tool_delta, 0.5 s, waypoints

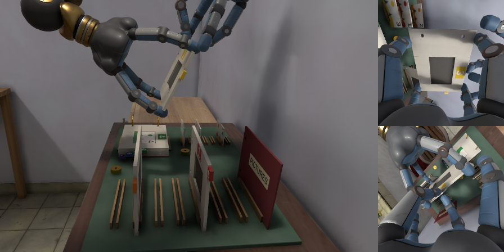R 11 24 611, -41 91 -6, 90 41 13, 7, tips 0 -13 178, 116 0 177, 0 13 179, -117 0 177. L -33 100 617, 90 42 12, 20 -64 74, 185, tips 0 107 179, 97 -1 181, 3 -98 181, -100 2 180. Base. Camera 1217, 2 34 94, 100 -5 0

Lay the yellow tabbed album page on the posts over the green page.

R356522520461500502502t500499501i529500481m500501500r471500481 L592511485543543501485t500488503i481508503m490520503r523491503 B500500500
